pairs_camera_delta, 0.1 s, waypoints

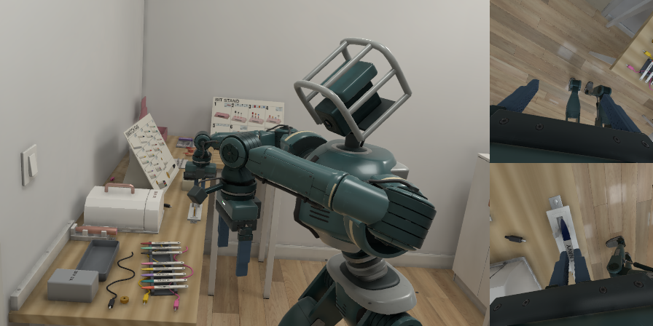R -171 118 1838, -9 96 28, 100 8 4, 11. L -25 176 950, -9 96 28, -32 -29 90, 110. Base. Camera 712, 9 -96 -28

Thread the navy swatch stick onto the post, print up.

R: position x=-6 y=+2 z=+0 rotation rx=+0.3 ry=-1.0 rz=-0.4 grip=-10 | L: position x=+0 y=+0 z=+0 | base forward=+0 left=+1 turn_left=+0.0
